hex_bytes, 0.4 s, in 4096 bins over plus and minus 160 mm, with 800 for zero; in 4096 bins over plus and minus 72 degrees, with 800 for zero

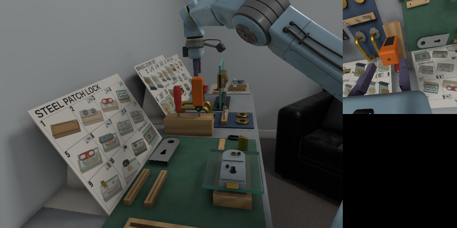R 78 159 865, 0 100 -1, -25 -1 -97, 55. Base. Camera 403, -3 34 94, 100 8 0

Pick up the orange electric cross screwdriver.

7F67EDA1B7FB80E8123D9800800800
